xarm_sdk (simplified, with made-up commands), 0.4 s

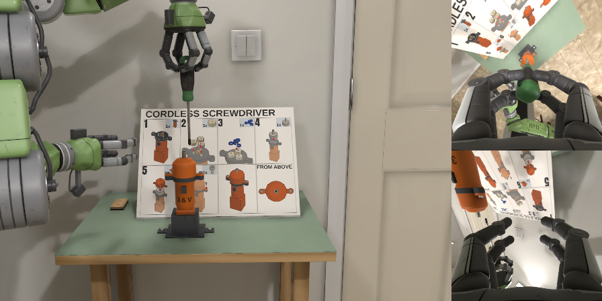R 448 -21 204, 100 0 -6, 0 100 0, 47, tips 18 -32 147, 18 32 147, -18 32 147, -18 -32 147. L 543 -141 372, 1 -1 -100, -16 -99 1, 10, tips 19 15 131, 18 -11 132, -18 -11 131, -18 10 133. Base. Camera -253 -808 418, 80 56 -21, 57 -82 -1
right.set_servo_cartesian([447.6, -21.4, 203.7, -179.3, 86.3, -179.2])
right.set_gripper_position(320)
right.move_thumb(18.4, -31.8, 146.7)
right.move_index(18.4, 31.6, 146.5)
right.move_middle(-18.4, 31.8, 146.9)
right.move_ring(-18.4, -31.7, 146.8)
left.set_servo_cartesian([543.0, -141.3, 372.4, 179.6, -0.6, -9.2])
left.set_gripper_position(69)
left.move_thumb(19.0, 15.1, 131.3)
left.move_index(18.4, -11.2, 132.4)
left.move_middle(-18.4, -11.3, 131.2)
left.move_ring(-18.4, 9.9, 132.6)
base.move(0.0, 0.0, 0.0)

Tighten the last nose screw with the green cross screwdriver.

right.set_servo_cartesian([447.4, -21.2, 203.8, -178.7, 86.4, -178.7])
right.move_thumb(18.4, -31.9, 146.7)
right.move_index(18.4, 31.4, 146.5)
right.move_middle(-18.4, 32.0, 146.9)
right.move_ring(-18.4, -31.3, 146.8)
left.set_servo_cartesian([545.9, -104.0, 332.4, 179.5, -0.2, 37.7])
left.set_gripper_position(0)
left.move_thumb(18.2, -0.3, 120.0)
left.move_index(19.4, 12.0, 114.9)
left.move_middle(-17.4, 7.7, 118.2)
left.move_ring(-17.4, -10.5, 118.1)
